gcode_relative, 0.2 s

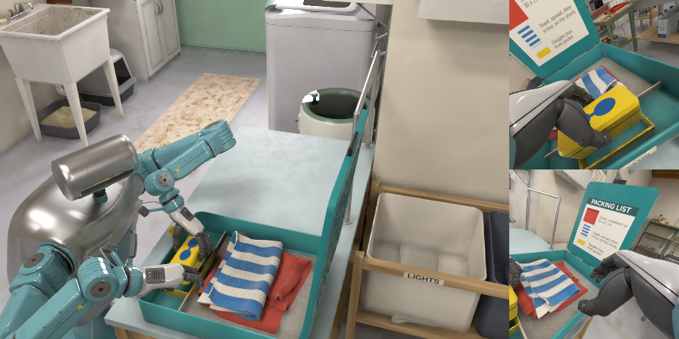R 549 -211 1023, 10 49 -86, 90 33 29, 49, tips 15 15 124, 21 79 125, 4 79 125. L 453 -3 896, -2 -23 -97, -100 2 2, 56, tips 15 -11 124, 21 -82 125, 4 -82 125. Base. Camera 990 -888 1893, -28 77 -57, 95 32 -4

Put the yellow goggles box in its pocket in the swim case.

T1 G91 G1 X0.0 Y0.0 Z0.0 A0.0 B0.0 C0.0 S49.5
T2 G91 G1 X-2.6 Y0.0 Z-4.2 A0.0 B0.0 C-0.5 S41.2
T2 M100 (thumb) -1.6 0.3 0.4
